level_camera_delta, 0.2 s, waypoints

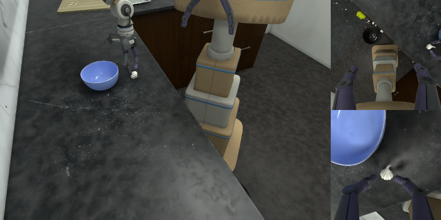R -149 517 722, 5 98 -18, 30 16 94, 39, tips 0 -28 147, 0 27 147. L 123 285 616, 0 100 0, -92 0 38, 126, tips 0 75 146, 0 -74 147. Camera 1401, -1 73 68, 100 2 0

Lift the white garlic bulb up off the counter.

R501522497496500500501i500500500 L500500500500500500500
